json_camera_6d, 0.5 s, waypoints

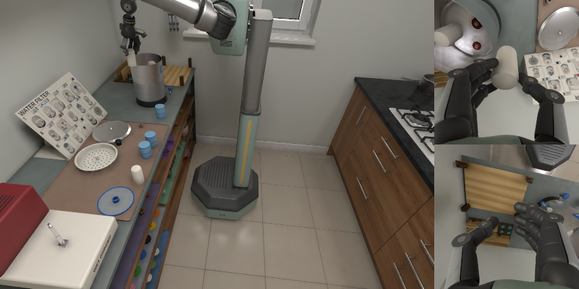R -289 -785 1648, -4 75 66, 17 66 -73, 25, tips 0 -23 145, 23 21 147, 0 21 146, -23 20 146. L -474 -507 1335, -22 70 68, -36 59 -72, 40, tips 0 26 144, 23 -22 146, 0 -31 147, -23 -21 145. Base. Camera 1723, 3 -75 -66
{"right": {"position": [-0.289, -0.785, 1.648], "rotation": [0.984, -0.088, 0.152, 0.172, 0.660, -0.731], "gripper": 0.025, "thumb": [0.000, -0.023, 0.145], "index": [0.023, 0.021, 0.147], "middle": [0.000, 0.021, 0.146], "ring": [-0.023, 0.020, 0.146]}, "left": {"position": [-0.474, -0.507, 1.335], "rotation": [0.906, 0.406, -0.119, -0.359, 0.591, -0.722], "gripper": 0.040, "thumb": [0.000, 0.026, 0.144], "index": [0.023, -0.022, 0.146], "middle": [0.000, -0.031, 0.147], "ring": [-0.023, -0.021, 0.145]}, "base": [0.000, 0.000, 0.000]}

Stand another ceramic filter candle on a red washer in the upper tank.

{"right": {"position": [-0.289, -0.786, 1.648], "rotation": [0.984, -0.088, 0.152, 0.172, 0.659, -0.732], "gripper": 0.025, "thumb": [0.000, -0.022, 0.145], "index": [0.023, 0.021, 0.147], "middle": [0.000, 0.021, 0.146], "ring": [-0.023, 0.021, 0.146]}, "left": {"position": [-0.479, -0.574, 1.436], "rotation": [0.951, 0.309, 0.005, -0.201, 0.630, -0.750], "gripper": 0.024, "thumb": [0.000, 0.008, 0.138], "index": [0.023, -0.015, 0.144], "middle": [0.000, -0.011, 0.142], "ring": [-0.023, -0.016, 0.143]}, "base": [0.000, 0.000, 0.000]}
